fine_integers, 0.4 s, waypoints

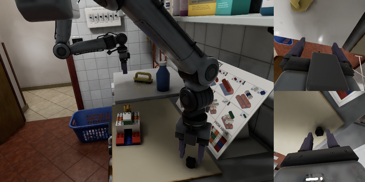R 420 -489 52, 0 0 -100, 78 -62 0, 45. L 294 260 137, 0 0 -100, 0 -100 0, 94. Base. Camera 205 -878 474, 13 91 -40, 98 -17 -7
42030,-48868,5247,-28260,-13689,45,4512,29353,25977,13707,-31415,0,0,9400,0,0,0

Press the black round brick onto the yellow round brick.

42140,-48764,2734,-28264,-13694,40,4512,29353,25969,13708,-31415,2,-3,9400,0,12,0
